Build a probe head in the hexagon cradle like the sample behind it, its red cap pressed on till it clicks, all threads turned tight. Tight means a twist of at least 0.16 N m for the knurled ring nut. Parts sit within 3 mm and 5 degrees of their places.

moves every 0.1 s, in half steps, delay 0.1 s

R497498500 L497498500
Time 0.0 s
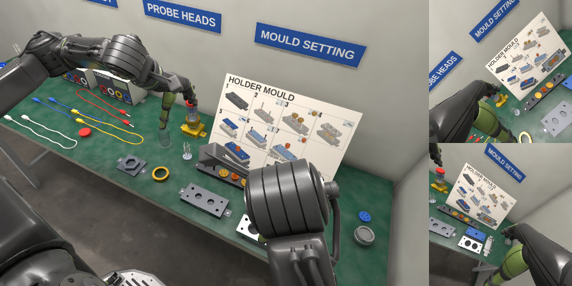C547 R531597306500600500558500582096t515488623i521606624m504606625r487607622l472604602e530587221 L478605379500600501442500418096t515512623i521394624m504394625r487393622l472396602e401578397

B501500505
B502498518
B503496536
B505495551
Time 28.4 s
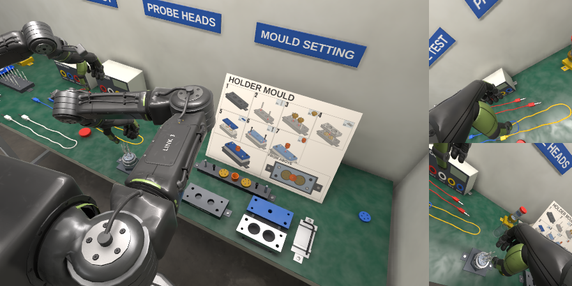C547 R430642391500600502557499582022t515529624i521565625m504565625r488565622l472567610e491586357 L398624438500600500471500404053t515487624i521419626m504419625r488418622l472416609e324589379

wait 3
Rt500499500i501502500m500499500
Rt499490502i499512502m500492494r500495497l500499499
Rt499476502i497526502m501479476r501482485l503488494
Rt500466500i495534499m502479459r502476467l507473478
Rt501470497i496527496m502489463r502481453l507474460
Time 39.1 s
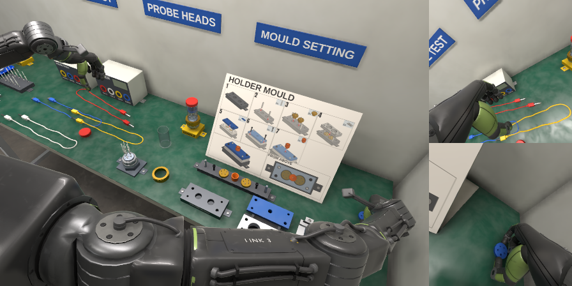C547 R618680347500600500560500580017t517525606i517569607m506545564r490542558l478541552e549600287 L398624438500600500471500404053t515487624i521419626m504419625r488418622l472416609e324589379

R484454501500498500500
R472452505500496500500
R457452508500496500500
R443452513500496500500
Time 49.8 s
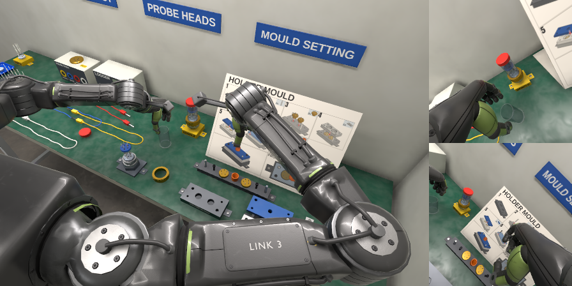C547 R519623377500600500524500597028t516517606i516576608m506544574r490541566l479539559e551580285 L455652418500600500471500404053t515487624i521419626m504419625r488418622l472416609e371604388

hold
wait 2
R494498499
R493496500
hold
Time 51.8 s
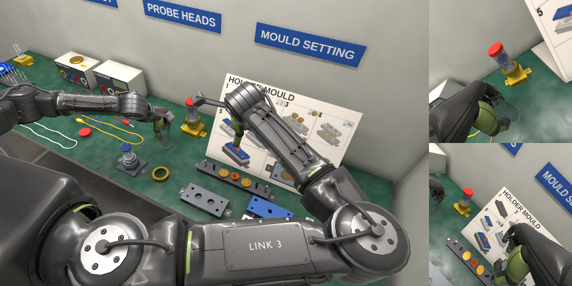C547 R518623377500600500524500597028t516517606i516576608m506544574r490541566l479539559e551580286 L455662418500600500471500404036t515479624i521428625m504428625r488432622l472430609e371610387

Li500506500m500503500
hold
Li499507499
Lm500503499
L496494498e502490503
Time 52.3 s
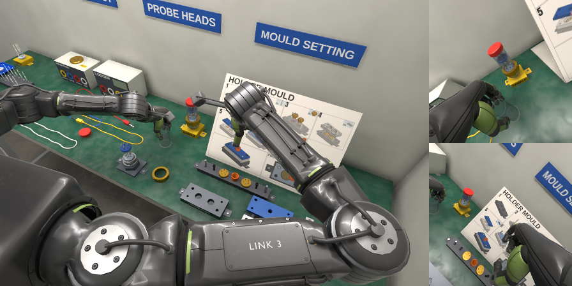C547 R518623377500600500524500597028t516517606i516576608m506544574r490541566l479539559e551580286 L455662418500600500471500404034t515477624i521428625m504428625r488433622l472431609e371610387

L496476498
L495454496
L491432491
L481422484
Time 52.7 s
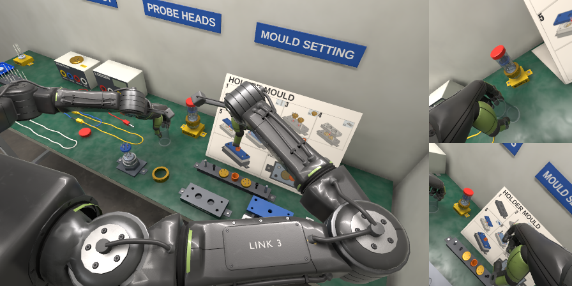C547 R519623377500600500524500597028t516517606i516576608m506544574r490541566l479539559e551580286 L455657418500600500471500404034t515477624i521428625m504428625r488433622l472431609e371607388

L469420473
L459424458e464464508
L449432448e460466506
L443440442e458472503
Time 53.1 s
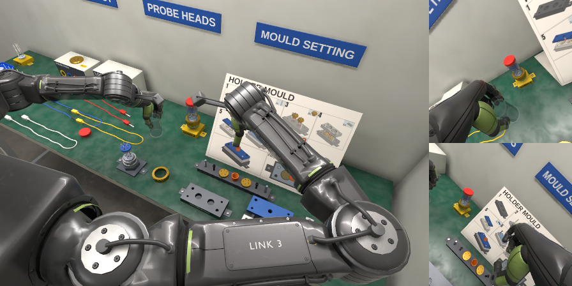C547 R518623377500600500524500597028t516517606i516576608m506544574r490541566l479539559e551580286 L449641412500600500471500404034t515477624i521428625m504428625r488433622l472431609e365600390

L440448439e458478500
L440456439e457482498
L443466442e463484496
L452478453
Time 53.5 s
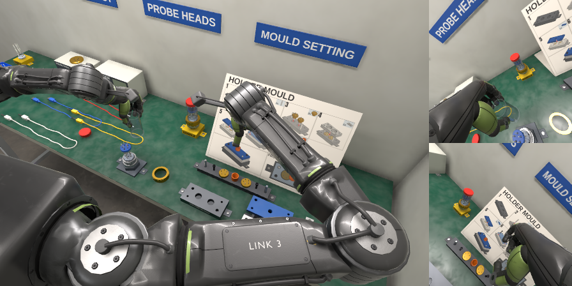C547 R518623377500600500524500597028t516517606i516576608m506544574r490541566l479539559e551580286 L437630399500600501471501404034t515477624i521428625m504428625r488433622l472431609e355594390

L469492470
L483504483497500500500
L490512490
L494512495498500501500
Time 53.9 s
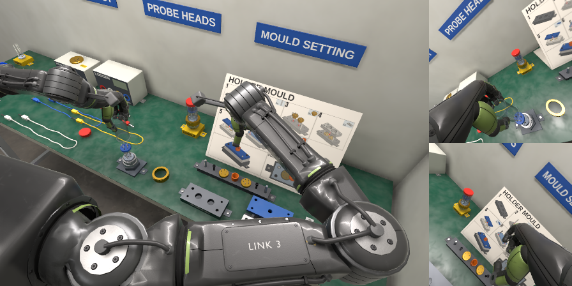C547 R518623377500600500524500597028t516517606i516576608m506544574r490541566l479539559e551580286 L430628392500600500471500404034t515477624i521428625m504428625r488433622l472431609e350594389

L498506497
hold
hold
hold
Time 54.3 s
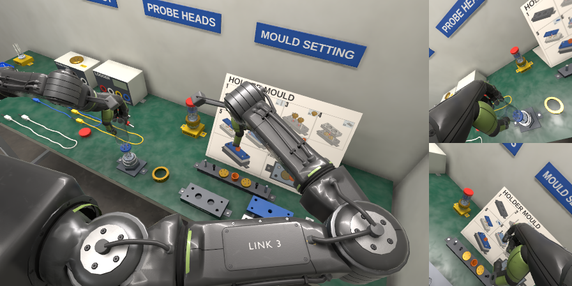C547 R519623377500600500524500597028t516517606i516576608m506544574r490541566l479539559e551580286 L430630391500600499471499404034t515477624i521428625m504428625r488433622l472431609e350595389

L496500498
L496504498500500497500
L496508498
L496508498500500497500
L496508498500500497500
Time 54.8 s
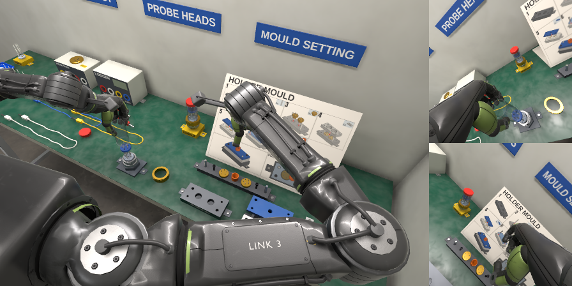C547 R518623377500600500524500597028t516517606i516576608m506544574r490541566l479539559e551580286 L429631391501600500471500404034t515477624i521428625m504428625r488433622l472431609e349596388

L496510498
L496510498
L497510500
L497510500
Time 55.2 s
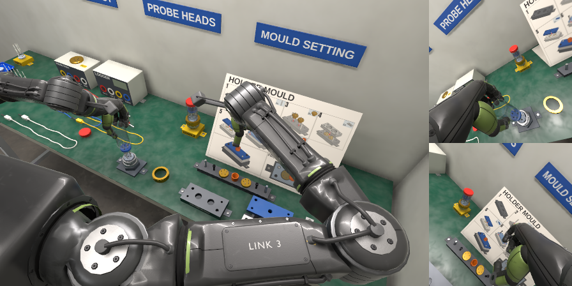C547 R518623377500600500524500597028t516517606i516576608m506544574r490541566l479539559e551580286 L429634391502600500471500404034t515477624i521428625m504428625r488433622l472431609e348597388

L499510498
L499508498
L497506500
L497506500
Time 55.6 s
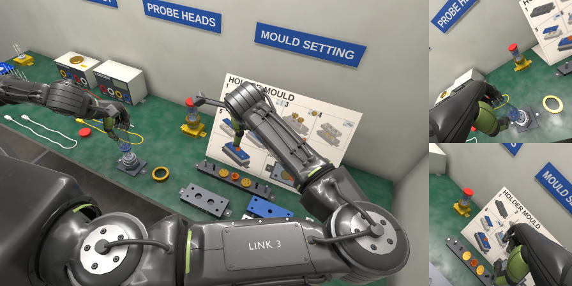C547 R519623377500600500524500597028t516517606i516576608m506544574r490541566l479539559e551580286 L429636391502600500471500404034t515477624i521428625m504428625r488433622l472431609e348599388

L496504498
L496504498
L497504500
L499504498
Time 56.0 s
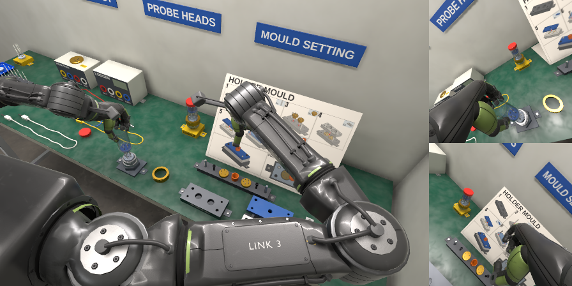C547 R519623377500600500524500597028t516517606i516576608m506544574r490541566l479539559e551580286 L429638391502600500471500404034t515477624i521428625m504428625r488433622l472431609e348600387

hold
hold
hold
L497510500
L498524497
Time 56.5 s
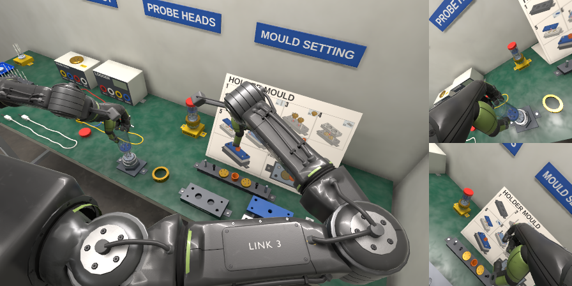C547 R519623377500600500524500597028t516517606i516576608m506544574r490541566l479539559e551580286 L429638391502600500471500404034t515477624i521428625m504428625r488433622l472431609e348600387

L498532497
L499534498
L497532500
L497526500
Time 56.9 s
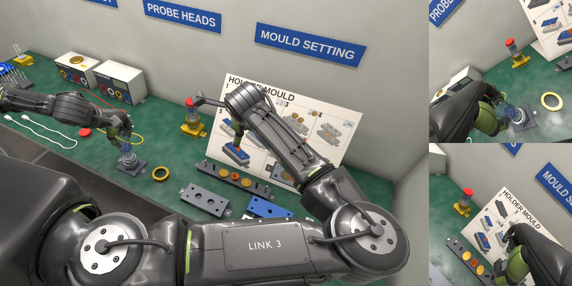C547 R519623377500600500524500597028t516517606i516576608m506544574r490541566l479539559e551580286 L429645391502600500471500404034t515477624i521428625m504428625r488433622l472431609e347604386

L497518500e496504498
L497512500
L499506498
hold
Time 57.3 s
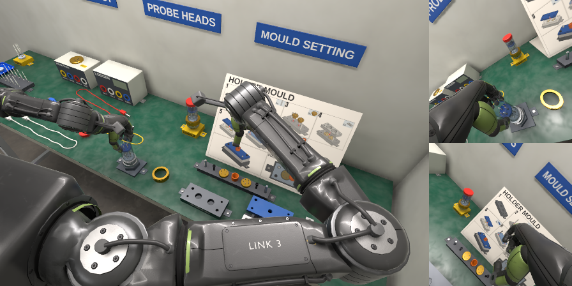C547 R518623377500600500524500597028t516517606i516576608m506544574r490541566l479539559e551580286 L429650391502600500471500404034t515477624i521428625m504428625r488433622l472431609e347606386

L499500498
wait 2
L496500498t500493499i500505499m500502499
Lt500498500i500502500m500501500
Lt500501500i500499500m500499500r500499500l500499500
Lt500503500i500497500m500497500r500496500l500496500
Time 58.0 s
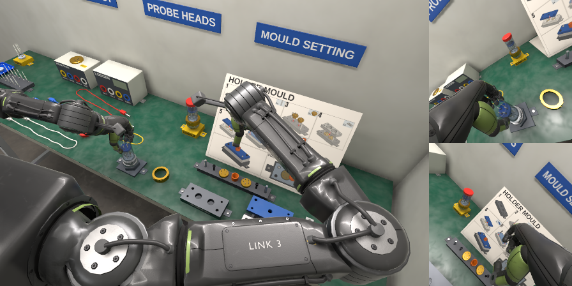C547 R519623377500600500524500597028t516517606i516576608m506544574r490541566l479539559e551580286 L429650391502600500471500404036t515479624i521427625m504428625r488433622l472431609e347606385

Lt500505500i500495500m500495500r500494500l500494500
Lt500506500i500494500m500494500r500489500l500489500
Li500496500
hold
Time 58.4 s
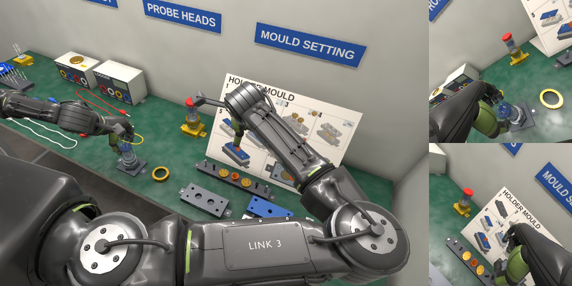C547 R519623377500600500524500597028t516517606i516576608m506544574r490541566l479539559e551580286 L429650391502600500471500404047t515484624i521422625m504423625r488424622l472421610e347606385

L499494498
L499474498
L499454498
L500450497
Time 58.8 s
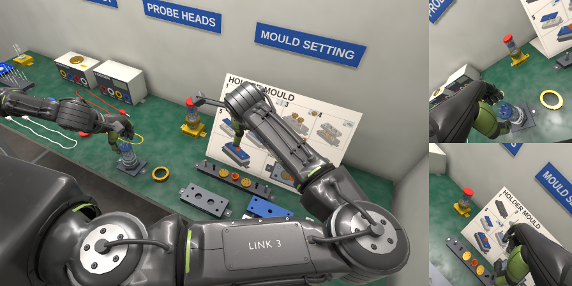C547 R518623377500600500524500597028t516517606i516576608m506544574r490541566l479539559e551580286 L430647391502600500471500404049t515485624i521421625m504421625r488421622l472419610e347605386

L502458496500498500500t500506500i500494500m500494500r500494500l500494500
L507472495500496500500t500510500i500490500m500489500r500490500l500490499
L514486492i500491500
L527500486500496500500e540498509
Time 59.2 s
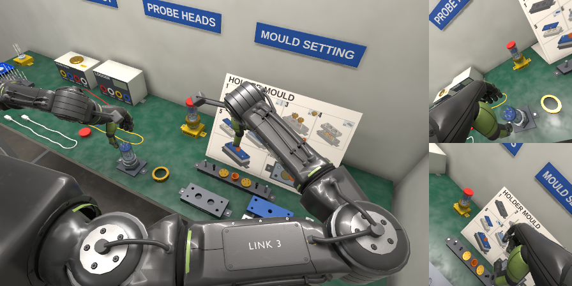C547 R518623377500600500524500597028t516517606i516576608m506544574r490541566l479539559e551580286 L431640390502600500473500404064t514492624i521414625m504413625r487413622l472410609e350602387

Re500496500 L542510480500494500500
L560528475500492500500r500499500
L571544470500490500500
L571556470501490502500
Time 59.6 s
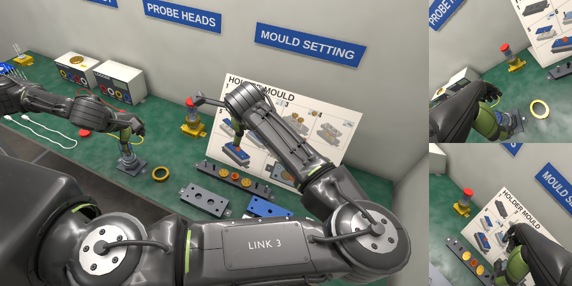C547 R519623377500600500524500597028t516517606i516576608m506544574r490541566l479539559e551580286 L442644386502600499478500403070t515495624i521411625m504410625r487410622l472409608e362603389

L564562473501490502500
L547566477500490500500
L530566484502492499500e539532483
L515556490502494499500
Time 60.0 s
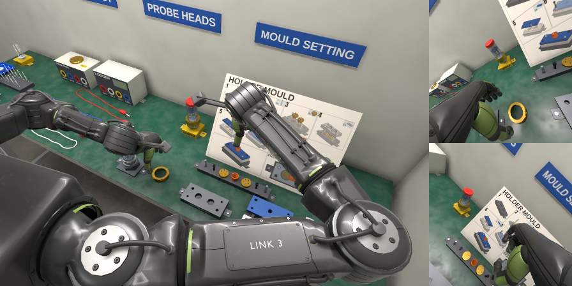C547 R519623377500600500524500597028t516517606i516576608m506544574r490541566l479539559e551580286 L455658381500600500485500401070t515495624i521411625m504410625r487410622l472409608e379612385

L504542495500494500500
L499522498
hold
hold
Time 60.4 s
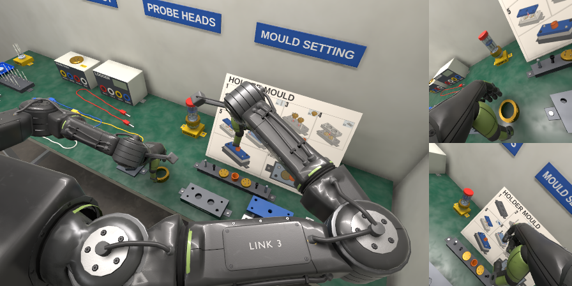C547 R518623377500600500524500597028t516517606i516576608m506544574r490541566l479539559e551580286 L457666380500600500488500401070t515495624i521411625m504410625r487410622l472409608e382617383

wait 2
L500510503
L499522506
L498526501
L497524500t500492500i500506500m500506500r500506500l500505501
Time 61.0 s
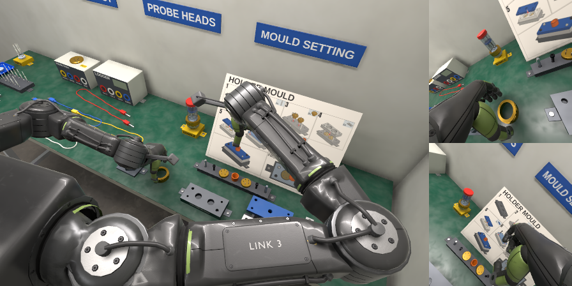C547 R519623377500600500524500597028t516517606i516576608m506544574r490541566l479539559e551580286 L457669381500600500488500401070t515495624i521411625m504410625r487410622l472409608e382619382

L499518498t500486500i500512500m500512500r500512500l500512501
L499514498t500487500i500512500m500512500r500512500l500512500
Lt500499500i500501500m501500500r500505500l500504499
L496502498t501497500i500501500m500498500r500501500
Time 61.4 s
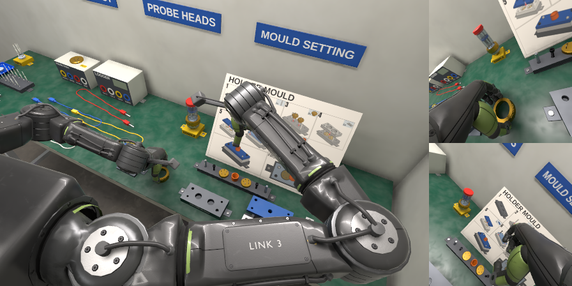C547 R519623377500600500524500597028t516517606i516576608m506544574r490541566l479539559e551580286 L457673381500600500488500401050t514485624i521420626m504420625r487422622l472421609e382620381

Lt501491499i500504500m500499500l500499500
Lt501487499i500506500m500502500
hold
L497500500t501487498i499510499m500505499r500503500l500503500
Lt501487498m500506499
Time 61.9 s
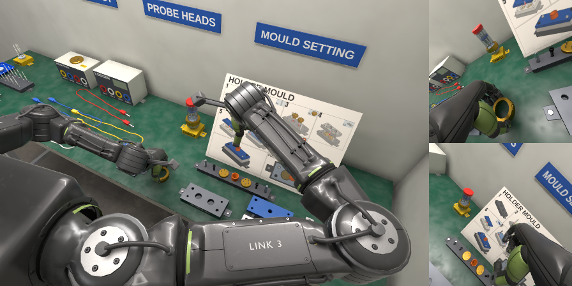C547 R519623377500600500524500597028t516517606i516576608m506544574r490541566l479539559e551580286 L457674381500600500488500401049t515483624i521419626m504419625r487423622l472422609e382620381

Li499511499r500503500
L497496500
L497480500500494500500i500510499
L497460500500486500500e515484504
L497438500500474500500e527478503
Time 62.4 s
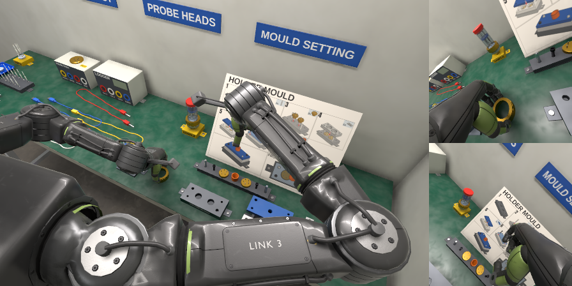C547 R519623377500600500524500597028t516517606i516576608m506544574r490541566l479539559e551580286 L457672381500600500490500401049t515483624i521419626m504420625r488425622l472423609e382620381

L494422502500462500500e535468505
L488416504500454500500e538438515
L479414508500452500500e533398526
L463418514500452500500e519372528
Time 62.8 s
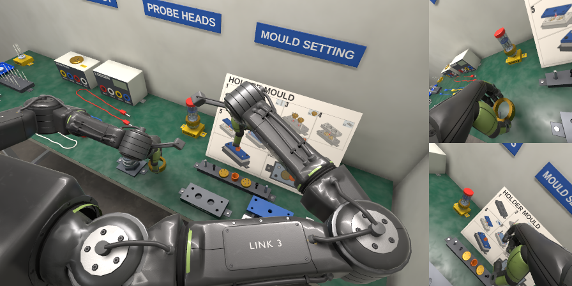C547 R519623377500600500524500597028t516517606i516576608m506544574r490541566l479539559e551580286 L455655382501600500520500402049t515483624i522419626m504420625r488425622l472423609e390606385

L449424518500450503500e497376524
Re498498501 L436436523498450501500e481396515
L429448528498450501500e465414512
L425462528498452501500e460432509
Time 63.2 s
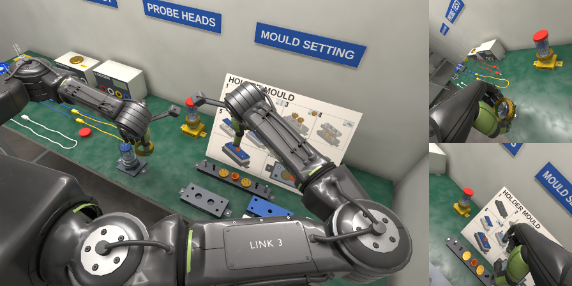C547 R519623377500600500524500597028t516517606i516576608m506544574r490541566l479539559e550579286 L446642385501600500550500414049t515483624i522419626m504420625r488425622l472423609e388587388

L429472528501458502500e462442505
L446488521501468502500e468462503
L465500512498478501500e481480501
L482510505498486501500e493490500
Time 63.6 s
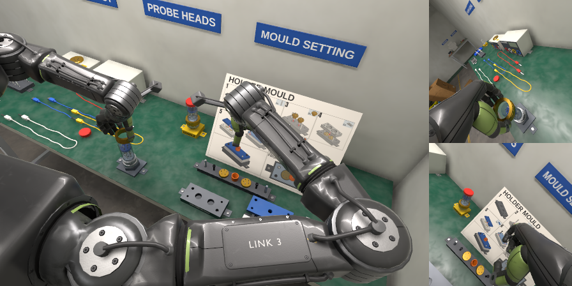C547 R518623377500600500524500597028t516517606i516576608m506544574r490541566l479539559e550579286 L432636391500600500574500433049t515483624i522419626m504420625r488425622l472423609e379575390

R499496498 L488516501500488500500e506496498
L494510499
L497500500500498500500
hold
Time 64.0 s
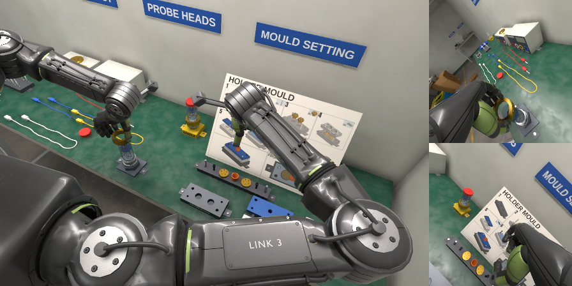C547 R519623377500600500524500597028t516517606i516576608m506544574r490541566l479539559e550579286 L430639392500600500580500440049t515483624i522419626m504420625r488425622l472423609e379574389

hold
L499498498
L498502497500500497500e502494499
L498504497502500496500e499486498
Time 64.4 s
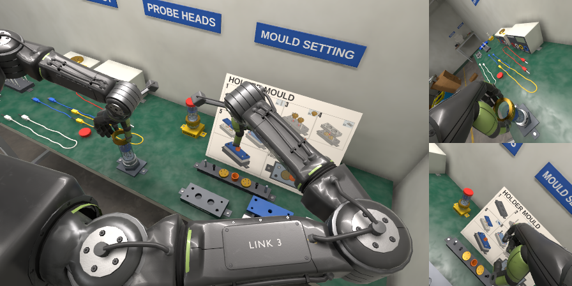C547 R519623377500600500524500597028t516517606i516576608m506544574r490541566l479539559e551579286 L430639392500600500580500440049t515483624i522419626m504420625r488425622l472423609e379574389

L498504497502500496500e499486498
L498508494502500496500e502492499
L498508497e500498500
L497506500e498504501
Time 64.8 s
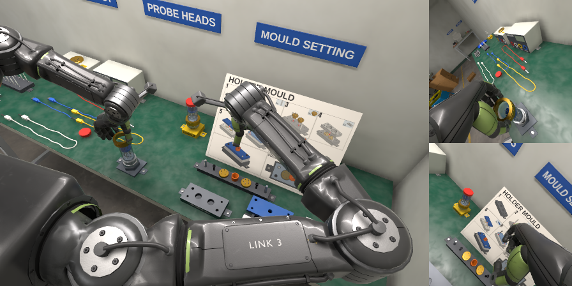C547 R519623377500600500524500597028t516517606i516576608m506544574r490541566l479539559e550579286 L430641391503600501580498440049t515483624i522419626m504420625r488425622l472423609e379571389

L497508500e498504501
L499508498
L499508498
L496508498
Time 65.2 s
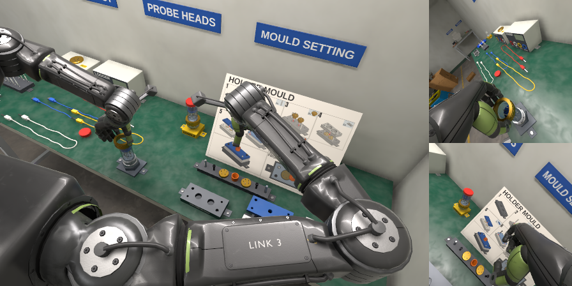C547 R519623377500600500524500597028t516517606i516576608m506544574r490541566l479539559e550579286 L430643391503600501580498440049t515483624i522419626m504420625r488425622l472423609e379572389

L496508498
L496508498
L497506500
L499504498
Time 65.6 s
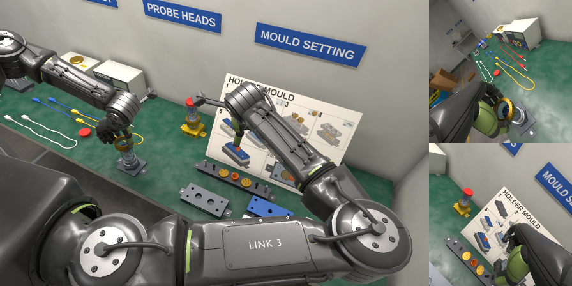C547 R519623377500600500524500597028t516517606i516576608m506544574r490541566l479539559e550579286 L430646391503600501580498440049t515483624i522419626m504420625r488425622l472423609e380574389

L499504498
L497504500
hold
hold
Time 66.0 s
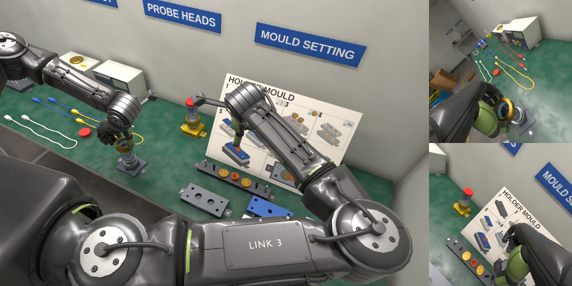C547 R519623377500600500524500597028t516517606i516576608m506544574r490541566l479539559e550579286 L430647391503600501580498440049t515483624i522419626m504420625r488425622l472423609e380575389

hold
L498510497
L499526496
L499540498
L499544498
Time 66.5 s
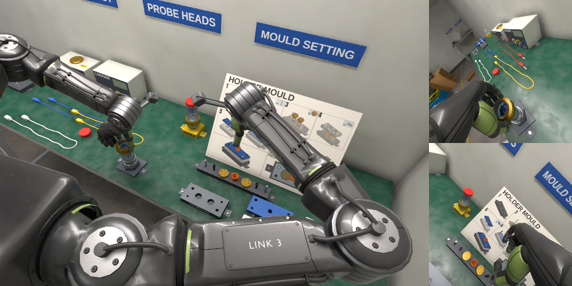C547 R519623377500600500524500597028t516517606i516576608m506544574r490541566l479539559e550579286 L430650391503600501580498440049t515483624i522419626m504420625r488425622l472423609e381577390

L499540498
L499534498
L496526498
L497516500
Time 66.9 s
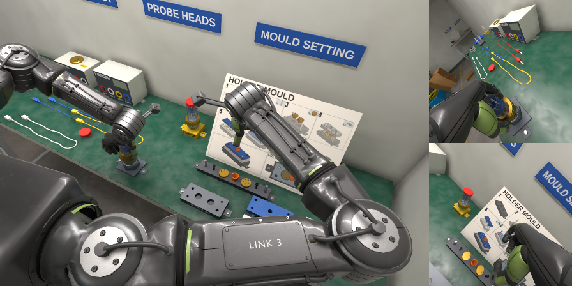C547 R519623377500600500524500597028t516517606i516576608m506544574r490541566l479539559e550579286 L430660391503600501580498440049t515483624i522419626m504420625r488425622l472423609e382584390

L499508498t500486498i499509499m501504500
L499504498
hold
hold
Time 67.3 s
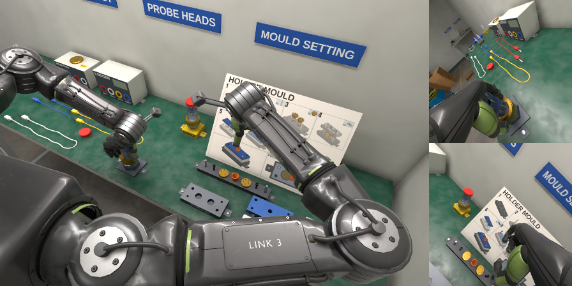C547 R519623377500600500524500597028t516517606i516576608m506544574r490541566l479539559e550579286 L430662391503600501580498440049t514483624i521419626m504419625r488425622l472423609e383585390

hold
L498498497500512497500
L498498497500534497500
L498500497500558500500
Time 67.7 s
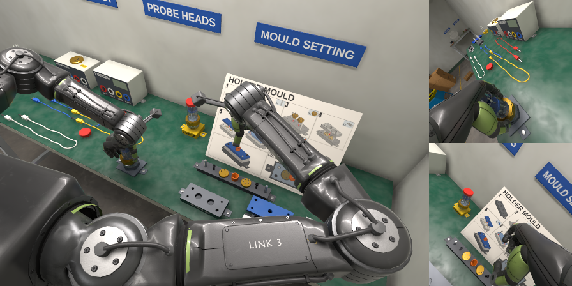C547 R519623377500600500524500597028t516517606i516576608m506544574r490541566l479539559e550579286 L430663391503600501578498438049t514483624i521419626m504419626r488425622l472423609e382585390

L499500496500578500500
L499500496500590500500
L497500495499592498500
L497498495499592498500
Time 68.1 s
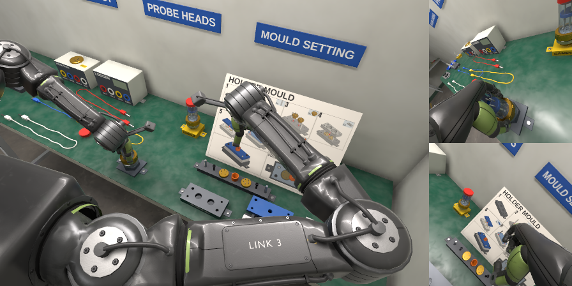C547 R519623377500600500524500597028t516517606i516576608m506544574r490541566l479539559e550579286 L430663391503600499526499403049t514483624i521419625m504419626r488425622l472423609e371579391

L497498495502592499500
L497498495502592499500
L495500493500592500500t502487498i499511499
L494500495500590500500
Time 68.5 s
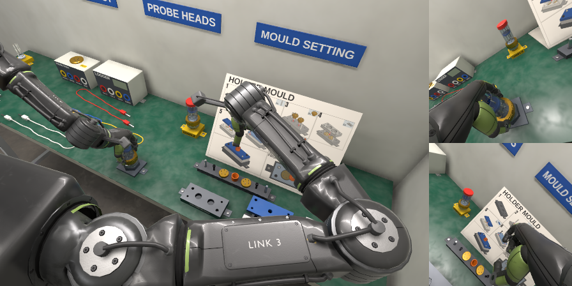C547 R519623377500600500524500597028t516517606i516576608m506544574r490541566l479539559e551579285 L430663390502600498466499406049t514483624i521419626m504419626r488425622l472423609e359575390

L494500495500592500500
L494500495497594500500
L492500496497586500500
L493500497498570501500
